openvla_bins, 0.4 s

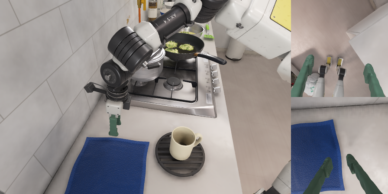R -112 110 647, -15 74 66, 8 -65 75, 36. L 322 301 294, 0 74 67, -55 -56 62, 124. Camera 1456, 0 -74 -67

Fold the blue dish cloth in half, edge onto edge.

128 158 158 124 128 128 74 128 128 128 128 128 128 255
